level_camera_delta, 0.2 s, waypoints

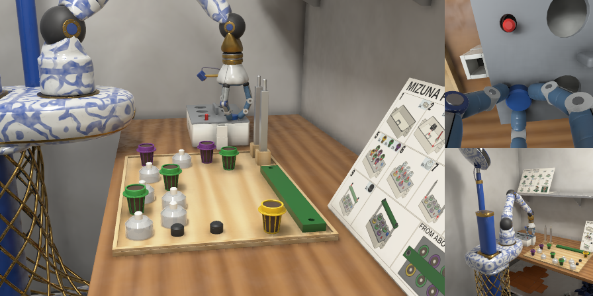R 32 300 1396, 2 100 1, 49 -1 87, 25, tips 0 -21 146, 18 10 147, -18 10 147. Base. Camera 394, 0 28 96, 100 0 0

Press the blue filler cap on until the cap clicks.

R500498499500500500502t500499500i502501500m499501500
